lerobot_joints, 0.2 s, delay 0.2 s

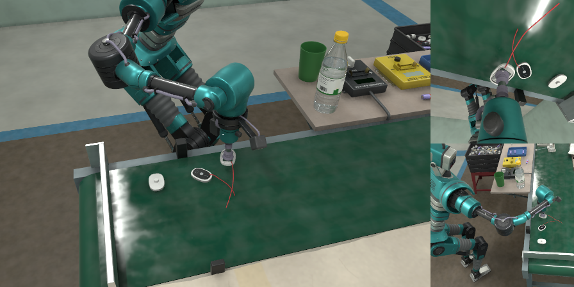R joints 83 73 -41 74 -103 97 7, 448 -465 49, -1 0 -100, -21 -98 0, 0. Torso joints 307. Camera 735 -1025 632, -37 66 -65, 86 50 1
{"j1.pos": 83.1, "j2.pos": 73.1, "j3.pos": -41.3, "j4.pos": 74.1, "j5.pos": -103.3, "j6.pos": 97.1, "j7.pos": 7.5, "grip.pos": 0, "t1.pos": 307.4}

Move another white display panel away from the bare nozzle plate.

{"j1.pos": 83.1, "j2.pos": 66.2, "j3.pos": -42.9, "j4.pos": 72.3, "j5.pos": -107.4, "j6.pos": 95.0, "j7.pos": 11.0, "grip.pos": 0, "t1.pos": 307.4}
